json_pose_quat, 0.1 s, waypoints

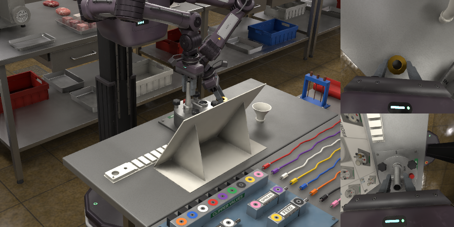R 381 7 174, 0 0 -100, -100 -1 0, 34. L 317 282 21, 39 32 -87, 64 -77 0, 52. Base. Camera 1596 -1192 1013, -65 59 -49, 67 75 1
{"right": {"position": [0.381, 0.007, 0.174], "rotation": [0.001, 0.712, -0.703, 0.001], "gripper": 0.034}, "left": {"position": [0.317, 0.282, 0.021], "rotation": [0.087, -0.907, -0.331, -0.245], "gripper": 0.052}, "base": [0.000, 0.000, 0.000]}

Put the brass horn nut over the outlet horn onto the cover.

{"right": {"position": [0.381, 0.007, 0.202], "rotation": [0.000, 0.709, -0.705, 0.000]}, "left": {"position": [0.317, 0.282, 0.022], "rotation": [0.087, -0.908, -0.331, -0.243], "gripper": 0.042}}
